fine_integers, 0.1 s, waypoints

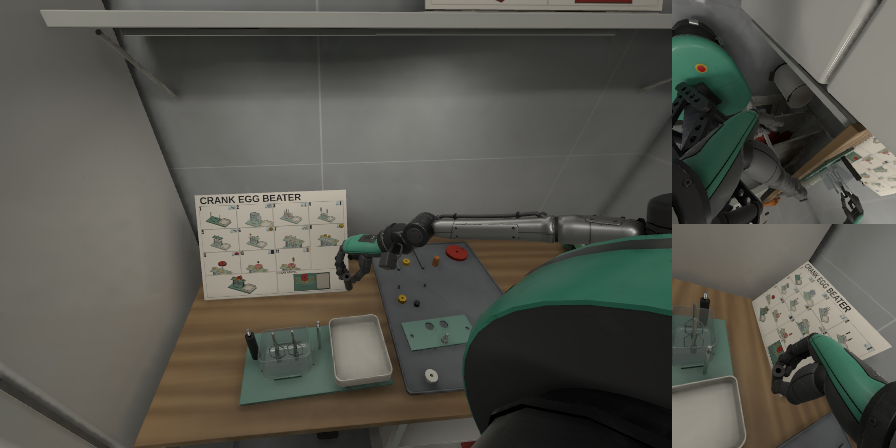R 431 -327 1018, 10 16 -98, 91 39 16, 10, tips 14 33 124, 24 60 126, 6 57 124, -10 43 56, -22 42 51. L 275 231 834, 37 -91 18, -12 15 98, 96, tips 15 12 123, 21 -106 124, 4 -106 125, -13 -107 122, -28 -104 102. Base. Head -34 36. Camera 75 -49 1502, 67 -45 -59, -56 -83 0
43079,-32660,101755,-17074,-26166,-2981,996,1428,3347,12405,2437,5976,12571,594,5709,12430,-1006,4270,5566,-2182,4161,5083,27528,23082,83435,13764,2318,3654,9600,1509,1200,12308,2108,-10566,12423,400,-10620,12530,-1252,-10691,12154,-2812,-10437,10222,0,0,0,-5918,6296

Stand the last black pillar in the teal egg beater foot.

41554,-27172,104264,-19022,-22520,-4216,0,1763,5314,11711,2180,4782,12176,574,5101,12123,-1056,4226,5612,-2111,4081,5146,27454,23072,83405,13691,2200,3644,9600,1509,1200,12308,2108,-10565,12424,400,-10619,12530,-1252,-10691,12154,-2812,-10437,10222,1,3,4,-5891,6227
